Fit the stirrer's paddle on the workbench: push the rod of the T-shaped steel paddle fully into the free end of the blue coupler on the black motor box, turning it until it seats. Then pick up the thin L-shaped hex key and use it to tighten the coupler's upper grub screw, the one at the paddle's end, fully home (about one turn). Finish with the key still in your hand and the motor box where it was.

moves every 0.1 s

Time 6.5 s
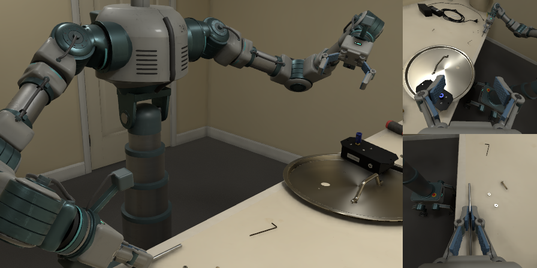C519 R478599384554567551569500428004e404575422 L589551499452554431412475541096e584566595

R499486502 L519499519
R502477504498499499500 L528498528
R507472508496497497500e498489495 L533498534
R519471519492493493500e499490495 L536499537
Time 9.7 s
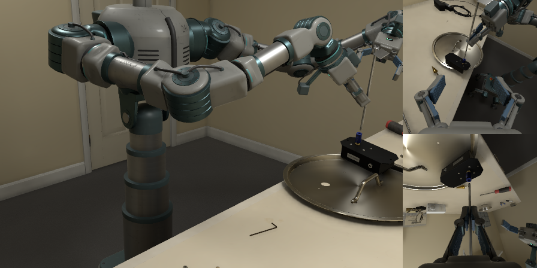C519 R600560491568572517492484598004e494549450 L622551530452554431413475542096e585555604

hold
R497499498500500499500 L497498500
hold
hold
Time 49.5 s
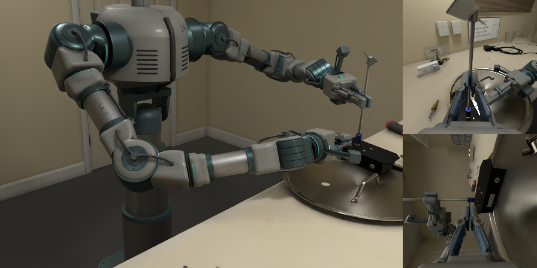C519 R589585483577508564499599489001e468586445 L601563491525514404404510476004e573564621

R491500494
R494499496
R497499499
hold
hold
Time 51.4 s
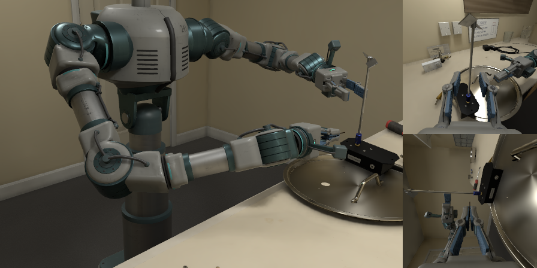C519 R577577473577508564499599489001e456585434 L598560503525514404403510476040e566555633

R487489490 L494493514
hold
hold
hold
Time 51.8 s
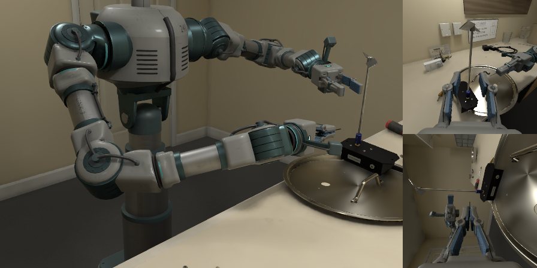C519 R574575470576508564499599489001e454584432 L597558507525514404403510476040e564554636

hold
hold
hold
hold
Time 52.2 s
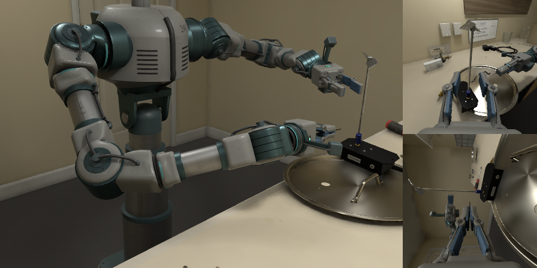C519 R574575470576508564499599489001e454584432 L597558507525514404403510476040e564554636

hold
hold
hold
hold
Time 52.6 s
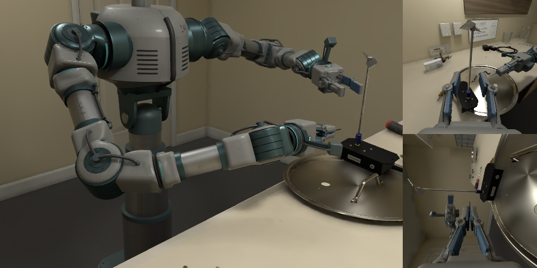C519 R574575470576508564499599489001e454584432 L597558507525514404403510476040e564554636

hold
hold
hold
hold
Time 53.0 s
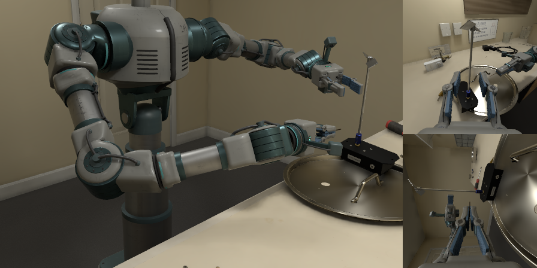C519 R574575470576508564499599489001e454584432 L597558507525514404403510476040e564554636

done
